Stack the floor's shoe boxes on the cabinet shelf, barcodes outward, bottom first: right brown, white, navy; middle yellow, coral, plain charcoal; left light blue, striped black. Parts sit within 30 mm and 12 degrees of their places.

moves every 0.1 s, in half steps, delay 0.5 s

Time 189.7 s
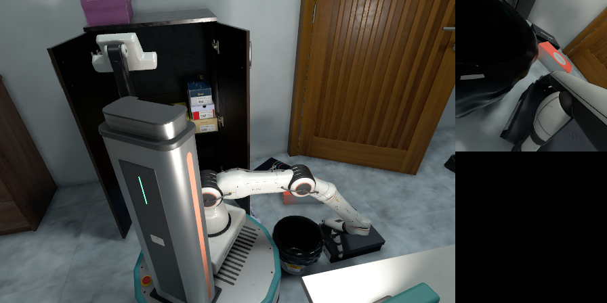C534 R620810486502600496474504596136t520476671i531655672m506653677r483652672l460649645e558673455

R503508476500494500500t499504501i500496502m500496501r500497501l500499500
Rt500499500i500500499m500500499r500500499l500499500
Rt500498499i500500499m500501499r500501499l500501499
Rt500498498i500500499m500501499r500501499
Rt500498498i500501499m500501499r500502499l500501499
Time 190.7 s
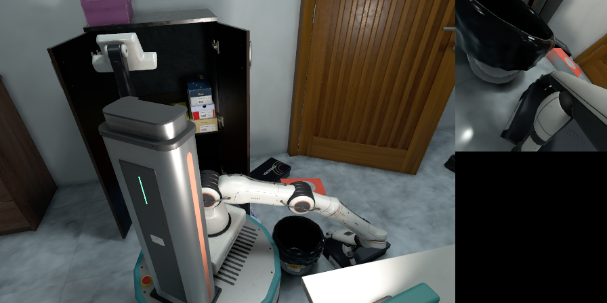C534 R624811468502600496457505590136t521473669i531658670m506656676r483655671l460651643e557687446

R500480500t501500500
R500462500
R499448502
R499444502
R500444500
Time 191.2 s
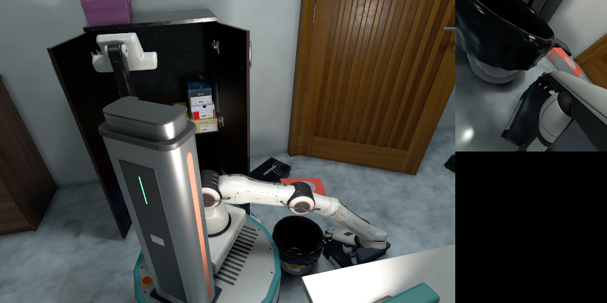C534 R624811468502600496457505590136t520466664i530669663m506667666r483667661l460664633e557687446

R498446499501500502500
R498456499
R500468500
R498484499
R500492500
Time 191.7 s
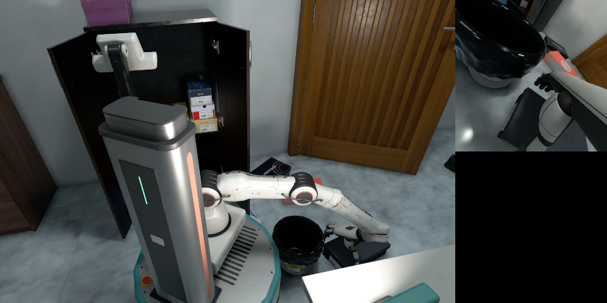C534 R624800468503600496457505590136t521466664i530667665m505668666r483668660l460665633e558675446

hold
R500498500
hold
hold
R494500521t500499499r500501500
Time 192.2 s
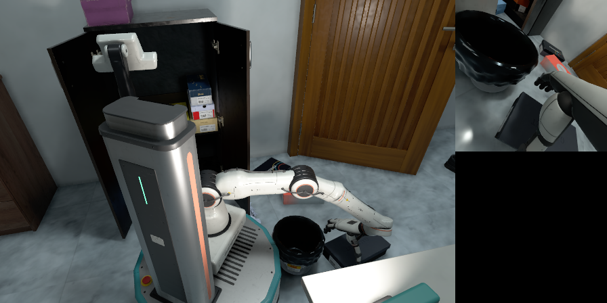C534 R624791468502600496457504590136t521466664i530667665m505668666r483668660l460665633e557667446

R489500545500502500500
R484498568500504500500t500499500
R480498582500506500500
R476498593500506500500t501500500
R472498602501506498500
R471496604501508498500
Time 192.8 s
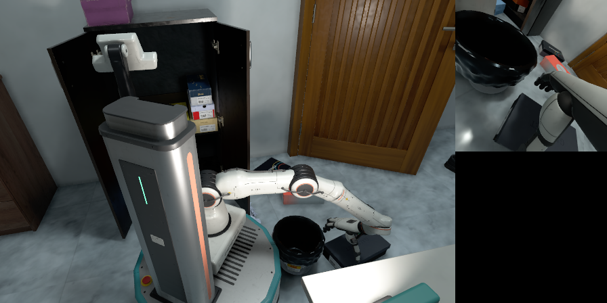C534 R623792471502600497457504590136t521466664i530667665m505667666r483668660l460665633e557667447

R471496604502508501500
R472496602502508501500
R470496602502510499500
R471496604502510499500
R471496604502510501500
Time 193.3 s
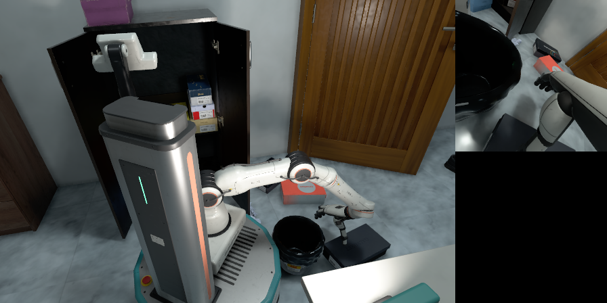C534 R617792496502600495462505593136t522465664i530667665m505668666r483669660l460665633e556660459

R471496604502510501500
R472494602502510499500
R471494604502512499500
R474494603502514499500
R474496603502514499500
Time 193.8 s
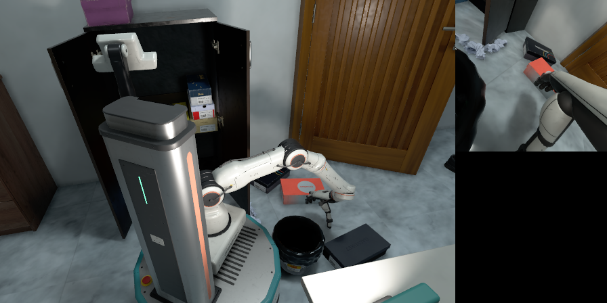C534 R609791524501600495471505596136t522465663i530667665m505668666r483669660l460665633e552655473

R475496603502512499500
R475494603502512499500
R477494606501514498500
R478496600501514498500
R481496592502514499500
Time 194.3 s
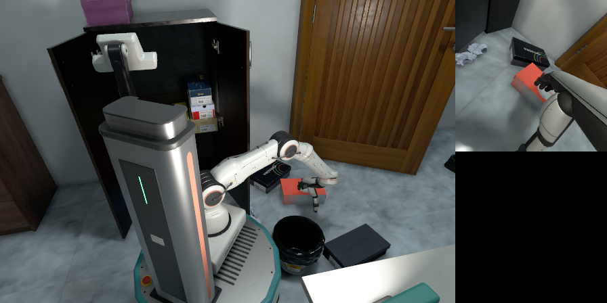C534 R601791553500600495483505598136t522465663i530667665m505668666r483669660l460665633e546654488

R486494581502512499500
R488494569502510499500
R493494552502508499500
R496496534502506499500
R499496518
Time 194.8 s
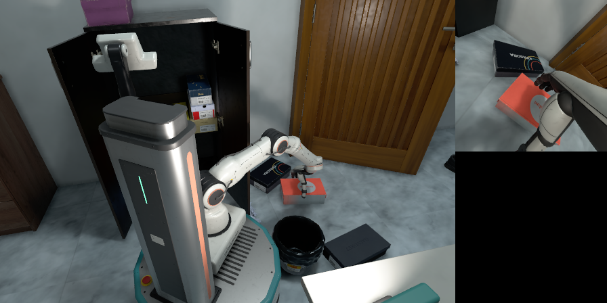C534 R595790581500600494495506600136t522465663i530667665m505668666r483669660l460665633e539658502

R499496510
hold
hold
hold
hold
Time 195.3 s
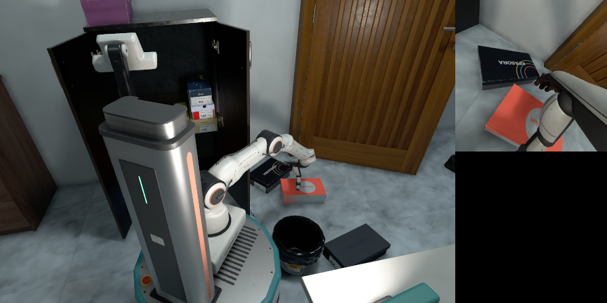C534 R592789596499600495503505600136t522465663i530667665m505668666r483669660l460665633e534663509

R500516500
R498536501
R498552501
R499552504
R499550504
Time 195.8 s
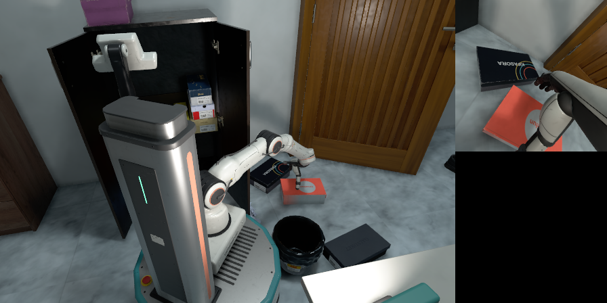C534 R592789597500600495503505600136t522465663i530667665m505668666r483669660l460665633e534664509

R499540502
R500532500
R500526500
R501524502
R500522500
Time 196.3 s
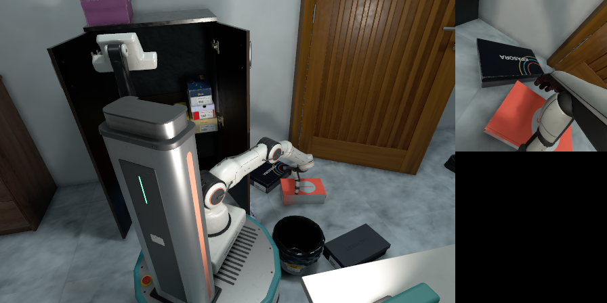C534 R591801597499600495503505600136t522465663i530667665m505668666r483669660l460665633e534673510

R500512500
hold
hold
Rt500503501i500497502m500497502r500497502l500498502
Rt500505503i500495504m500495504r500494504l500496504
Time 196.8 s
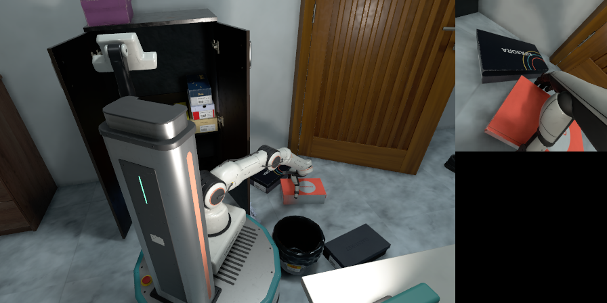C534 R592810598499600495503505600136t522465663i530667665m505668666r483669660l460665633e534684510

Rt500505504i500495504m500495504l500495504
Ri500495504m500495504r500495504l500494504
Rt500499500i500494504m500495504r500496503l500495504
Rt500495497i500494504m500494504r499495503
Ri500499500m500494503r499495503l500496503
R499500498m500494503r500496503l500495503
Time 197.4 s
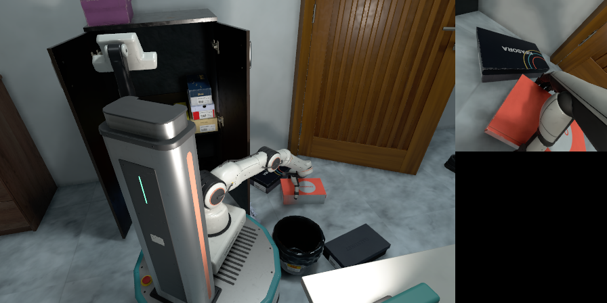C534 R592811598500600496503504600136t522468665i530664667m505665668r483665663l460663635e534686509

Rt500500499m500495503r500496503l500495503
Rt500500499m500499501r500495503l499495504
Rt500509504i499494503m500497500l499497502
Rt500520508i499487505m500494500l500499501
Rt501527509i499483505m500491501r500494501l500498501
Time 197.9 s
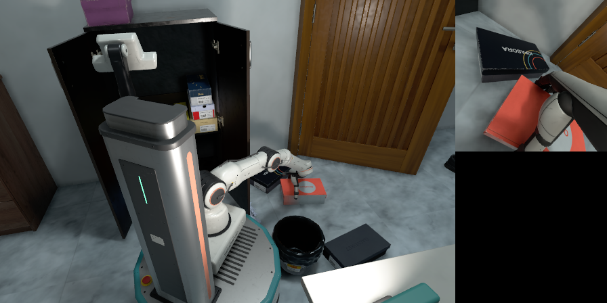C534 R592810598500600496503504600136t521466665i530658672m506656674r482657668l461655641e534686509

Rm500490501r500493502l500497502
Rt500520505m500488501l500495503
R499504502t498519504r501492502
R499506502t497519504r501491502
hold
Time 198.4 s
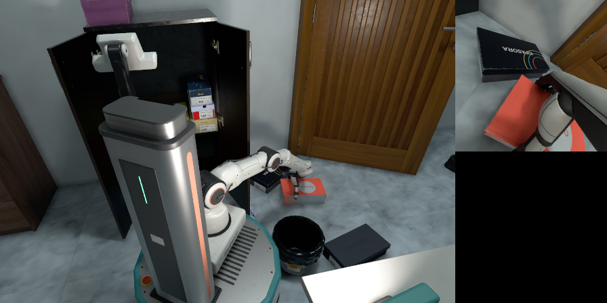C534 R592810598500600496503504600136t522471667i530656672m506653676r482653672l460650644e534686509

Rt496518504i500485505
hold
Rt495518504
R499506498
R498506479502498501500
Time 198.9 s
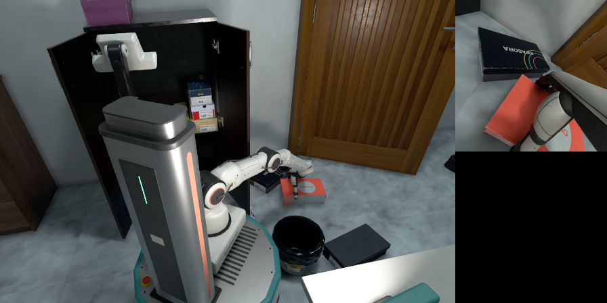C534 R592810597500600495502505600136t523474670i529656672m505654676r482653671l460650644e534686509

R498506458502490501500t495517503m501487502
R499506439502484501500
R500506429502482501500t493516503i501483505
R500504423502480501500
R500504423502478501500t492515502
R501504425501478502500
R502504423501478502500t491514502l501495503
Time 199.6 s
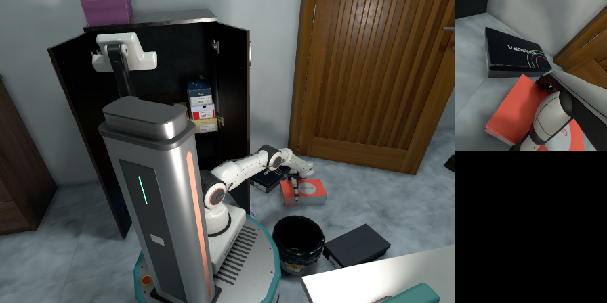C534 R592810592500600494496506600136t524475670i530657671m505654676r482653671l460650644e535683508

R502504423501478502500
R502504423501478502500
R502504423501478502500
R501504425501478502500t493513502l500495503
R503504428499480502500
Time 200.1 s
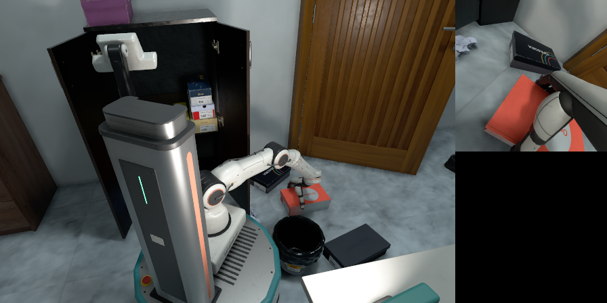C534 R592810573502600495476505597136t523475670i530656671m506654676r482653671l460650644e541675502

R504502432499482502500
R503502442501484502500
R502502459499488502500t496512504i500489504m500490502r501493502l500497502
R501502475499494502500t499503501i500496501m500497500r500498501l500499501
Rt501500500i500501500m500501500r500501500l500501500
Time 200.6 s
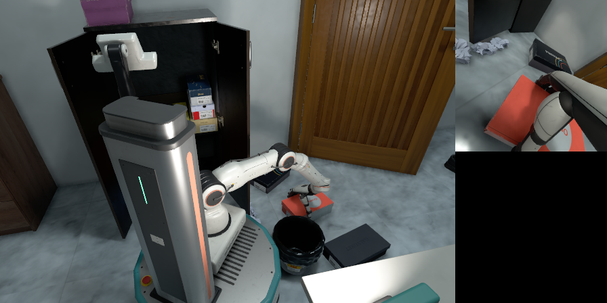C534 R593811553503600496456505590136t520474669i530655672m506654676r482653671l460650644e546672493

Rt501500499i500502499m500502499r500502499l500502499
Rt496500499i500502499m500502499r500502498
Rt503498499i500501498m500502498r500502498l500502499
Rt505495497i500505496m500506495r500506495l501504497
Rt505491494i500511492m500510491r500507494l500511491
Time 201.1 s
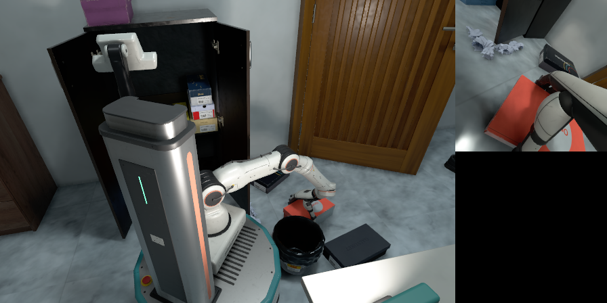C534 R594811543503600496446505584136t520472669i530656672m506654676r482654671l460651644e549671488

Rt500494496i500509494m500510492r500508493l500511491
Rt497497498i500503499r500508494l499509493
R500496500i500500501
R500480500
R500462500
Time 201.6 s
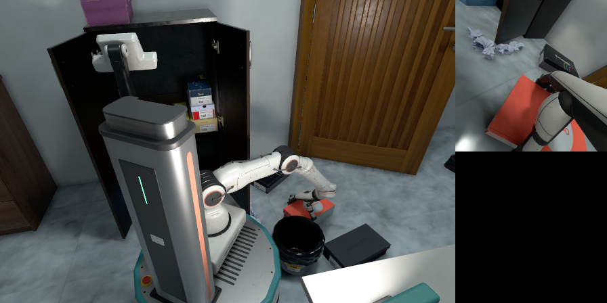C534 R594811542502600496446505584136t523468666i530662667m506660671r482660667l461655641e549672488

R500450500
R498446499
R500444500
R500446500
R500456500
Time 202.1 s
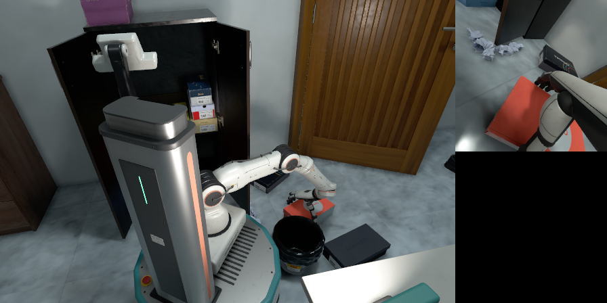C534 R594809542503600496446505584136t521465663i530668664m506668665r482669660l460665632e549671488

R500468500
R500482500
R498492499
hold
hold
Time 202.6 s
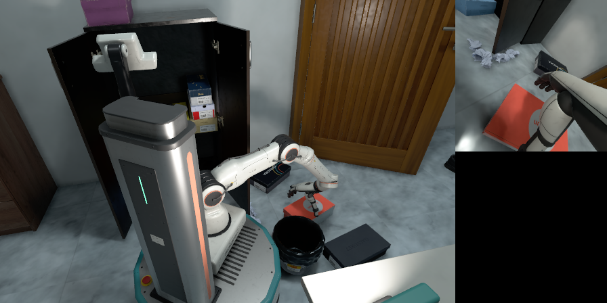C534 R594794542503600496446505584136t521465663i530668664m506668665r482669660l460665632e547658487

hold
R503498509500508500500
R506498521500516500500r500499501l500499501
R509498532502522501500t500503502i500498501m500499500
R511498539502528499500t500502501i500499501m500499501
R515496542502534499500t500503501i500498500m500499500
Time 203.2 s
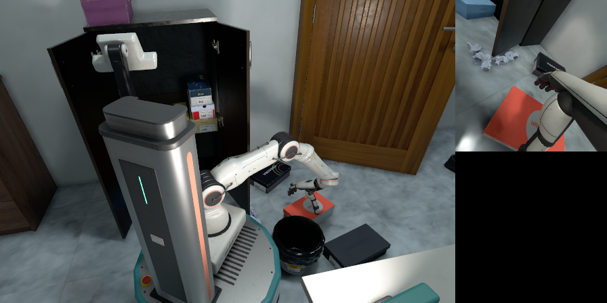C534 R594791542502600496446505584136t521465663i530668664m506668665r482669660l460665632e547654487

R516496544502536501500t500505502i500497501m500499500
R518496543502536501500t500499499i500501500m500500501
R517496543504536501500
R518494539504536501500
R519494535504536501500
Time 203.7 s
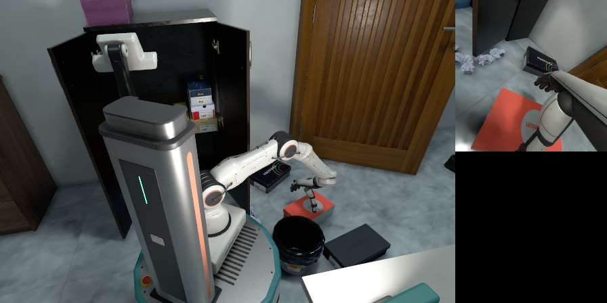C534 R596791550501600496464504593136t521467664i530667665m506667665r482668660l460665633e546654489

R517494534504536501500
R516494532504536501500
R516494530503536503500
R517494528503536503500
R517496526503536503500
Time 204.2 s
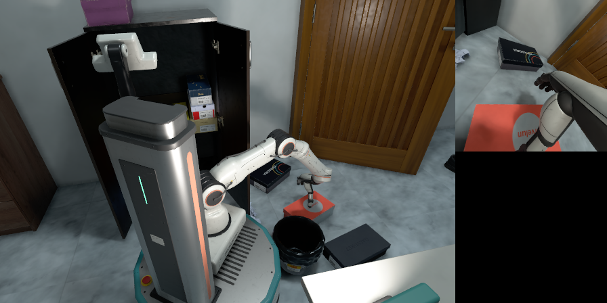C534 R601791561497600498498502600136t520466664i530667665m506667666r482668660l460664633e544654492

R517496522503536503500
R515496519503534503500
R515494519503534503500
R516496517503536503500
R515496513503536503500
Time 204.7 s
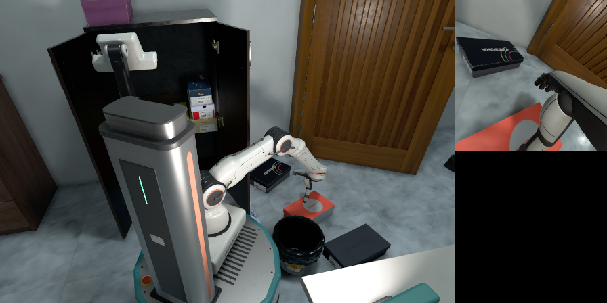C534 R605790570494600502533500594136t520466664i530667665m506667666r482668660l460664633e542653495

R512496510503534503500
R512496510505534504500
R512496508505534504500
R514498502501534502500
R527498485497534497500
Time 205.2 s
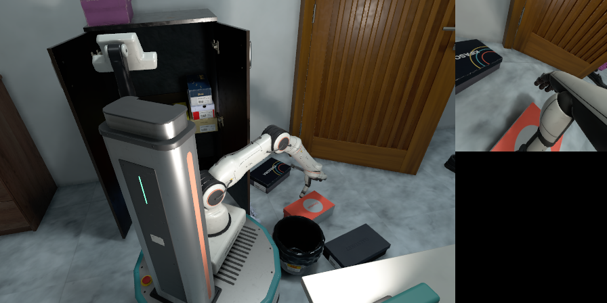C534 R609789575490599508563500577136t520466664i530667665m506667666r482668660l460664633e539652499

R542500465492532493500
R547498454490532491500
R541498454490530491500
R524498468495530494500
R507498483501532498500
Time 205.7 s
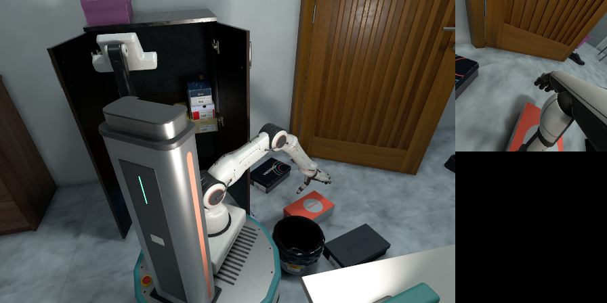C534 R613789577491598515585500552136t520466664i530667665m506667666r482668660l460664633e537652502

R496498493504534501500
R492498491503532503500
R490500491503532503500
R491500489506534502500
R489500486504534501500
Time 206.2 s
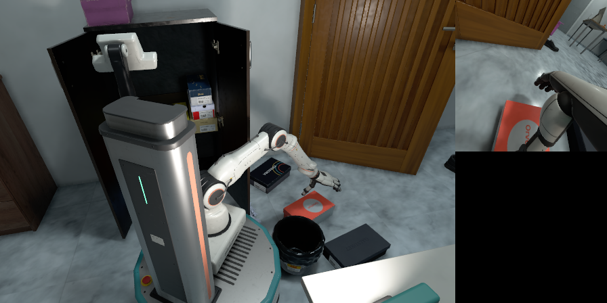C534 R623789566499599511597498524136t520466664i530667665m506667666r482668660l460664633e537651502

R488500486504532501500
R484500485503532503500
R482500482503534503500
R482500484504534501500
R480502482502534501500
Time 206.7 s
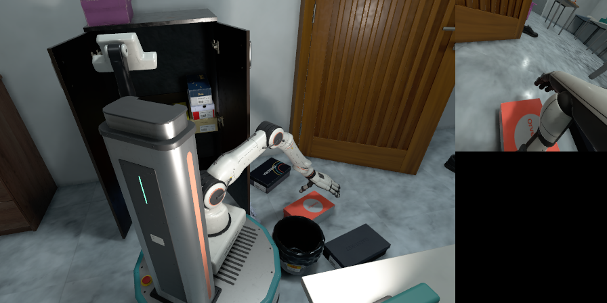C534 R621790564501599516600500491136t520466664i530667665m506667666r482668660l460664633e534651505

R479500479501532502500
R475500480501532502500
R473500479502534501500
R471500479502534501500
R471500479499532502500
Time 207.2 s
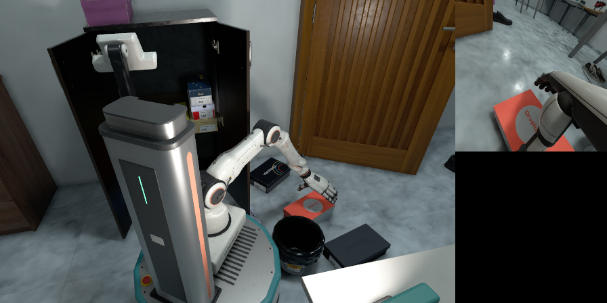C534 R617790559506598519591503459136t520466664i530667665m506667666r482668660l460664633e531650508

R471498479499528502500
R472498481500524500500
R475498484500520500500
R482498490499516502500
R488498492499512502500
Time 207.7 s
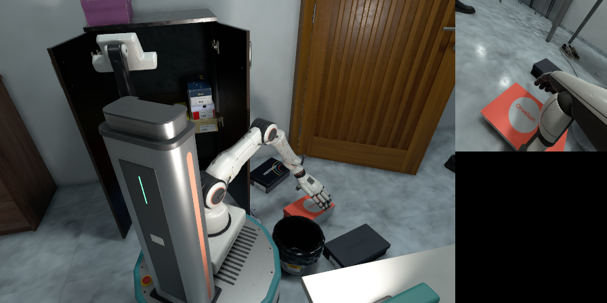C534 R610791553511598519573505432136t520466664i530667665m506667666r482668660l460664633e528649511

R493498496
R496498499500502500500
hold
hold
hold
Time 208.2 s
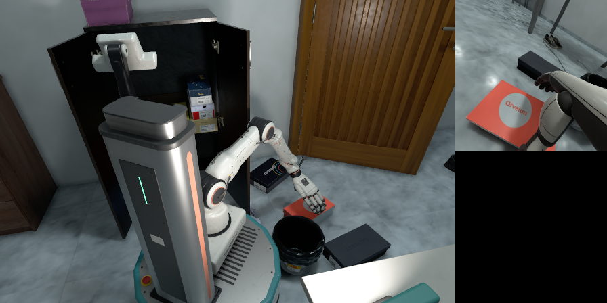C534 R603790549514598516557505418136t520466664i530667665m506667666r482668660l460664633e526649513

R502516501
R504534501
R501548502
R503550505
R503548503
R502540501
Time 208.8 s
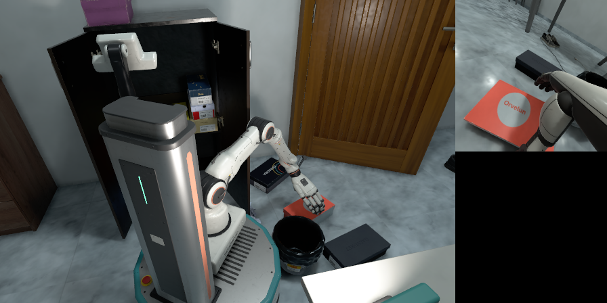C534 R602791549515598516555505417136t520466664i530667665m506667666r482668660l460664633e525649513

R500532500
R499526502
R499522502
R500520500
R501512498
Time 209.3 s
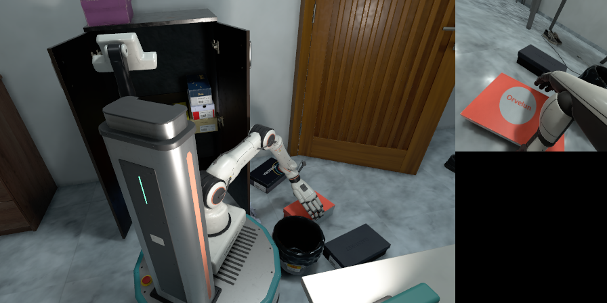C534 R603803550514598516555505417136t520466664i530667665m506667666r482668660l460664633e527660515

hold
hold
hold
Rt501504503i500494504m500494504r500496504l500496504
Rt501505504
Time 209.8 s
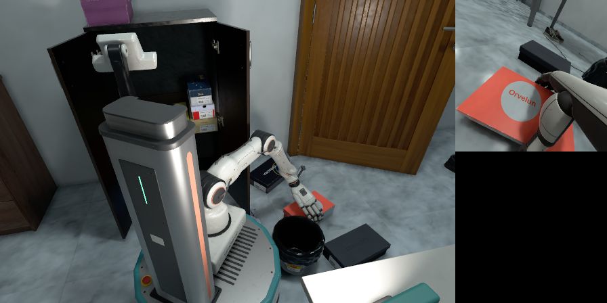C534 R603811550514598516555505417136t520466664i530667665m506667666r482668660l460664633e528667516

Rt501504503i500494504m500494504r500495504l500501499
Rt500501500i500501499m500495503r500494504l500502498
Rt500501500m500495503r500494504
Rt500502501m500495503r500494504
Rt500503502m500501499r500499500l500501499
Rt500503502
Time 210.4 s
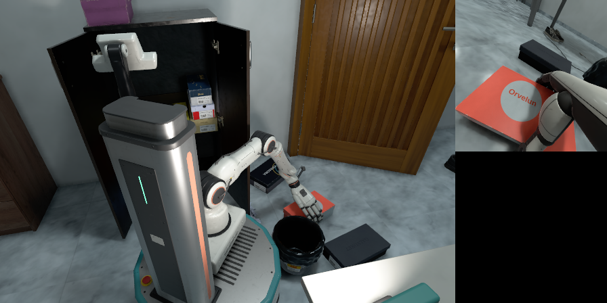C534 R604811550515598516555505417136t521469666i530664668m506663670r482665664l460662635e528668516

Ri500498501m500498501r500498500l500501499
R500498500t500513503i499492503m500493502r500498501l500501499
Rt501524506i499487505m500490503r500497501
Rt501527506i499487504m500490502r500496501
Rt500525506m500489502r500495502
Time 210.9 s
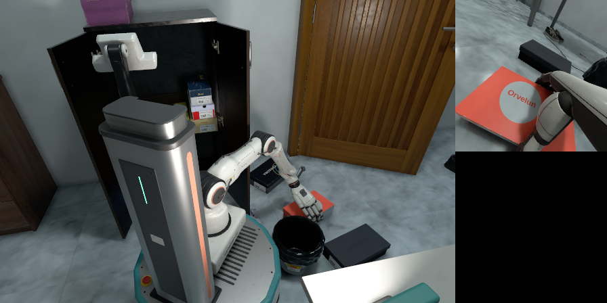C534 R604811550515598516555505417136t521473668i530665667m506658673r482658669l460665632e528668516

Ri500490504
Rm500488503
Rr501495502
hold
hold
